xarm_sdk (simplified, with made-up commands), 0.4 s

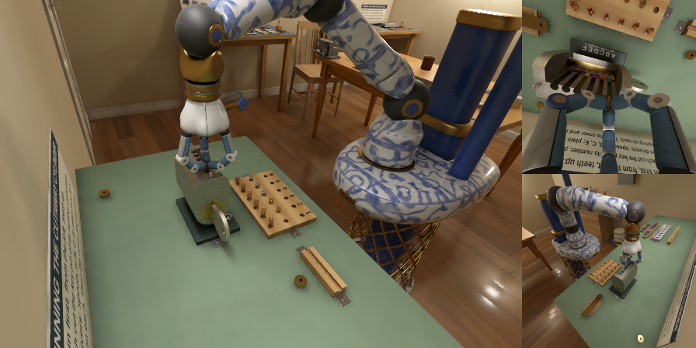R 596 -30 174, -1 0 -100, 26 96 0, 6, tips 0 -11 131, 9 6 131, -10 5 131. Base. Camera 767 443 514, -44 -69 -58, -87 49 7
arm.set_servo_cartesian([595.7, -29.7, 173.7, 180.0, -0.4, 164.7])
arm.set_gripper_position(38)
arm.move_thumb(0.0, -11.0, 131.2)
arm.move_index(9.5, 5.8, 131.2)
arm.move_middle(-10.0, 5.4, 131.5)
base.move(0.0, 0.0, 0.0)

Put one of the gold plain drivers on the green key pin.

arm.set_servo_cartesian([595.9, -29.7, 166.9, 180.0, -0.3, 164.7])
arm.set_gripper_position(0)
arm.move_thumb(0.0, -10.2, 131.3)
arm.move_index(8.7, 5.4, 131.4)
arm.move_middle(-9.8, 4.5, 131.6)
